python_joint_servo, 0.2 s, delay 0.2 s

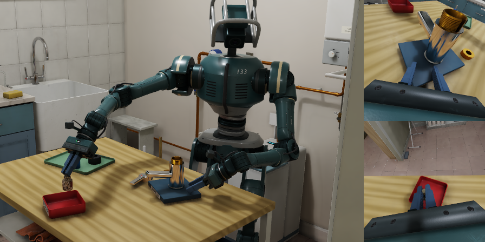R joints 76 40 -76 50 -127 45 36, 737 -426 132, 71 -20 -68, -27 -96 0, 7. L joints 36 10 -35 74 -104 67 -61, 522 -44 36, 8 -84 -54, -100 -9 0, 40. Torso joints 429. Base. Camera 2095 343 753, -93 -25 -28, -27 96 2
right.servo_j([1.319, 0.697, -1.332, 0.870, -2.213, 0.782, 0.626])
right.gripper.move(0.007)
left.servo_j([0.635, 0.179, -0.618, 1.288, -1.817, 1.168, -1.062])
left.gripper.move(0.040)
torso.move(0.429)
base.move(0.000, 0.000, 0.000)

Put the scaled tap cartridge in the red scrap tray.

right.servo_j([1.309, 0.673, -1.332, 0.828, -2.215, 0.765, 0.627])
right.gripper.move(0.000)
left.servo_j([0.631, 0.177, -0.638, 1.260, -1.846, 1.165, -1.070])
torso.move(0.428)
